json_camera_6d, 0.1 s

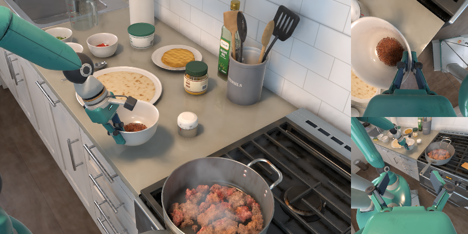R -232 151 423, 20 -25 95, 94 31 -11, 96. L -146 55 1027, 34 72 60, -38 69 -61, 5. Camera 773, 1 -78 -62
{"right": {"position": [-0.232, 0.151, 0.423], "rotation": [0.265, -0.917, -0.298, 0.944, 0.310, -0.115], "gripper": 0.096}, "left": {"position": [-0.146, 0.055, 1.027], "rotation": [0.860, 0.018, -0.510, -0.379, 0.691, -0.615], "gripper": 0.005}}

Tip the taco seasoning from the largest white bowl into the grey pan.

{"right": {"position": [-0.233, 0.151, 0.423], "rotation": [0.264, -0.917, -0.298, 0.944, 0.309, -0.115], "gripper": 0.096}, "left": {"position": [-0.147, 0.054, 1.026], "rotation": [0.859, 0.019, -0.511, -0.378, 0.696, -0.610], "gripper": 0.000}}
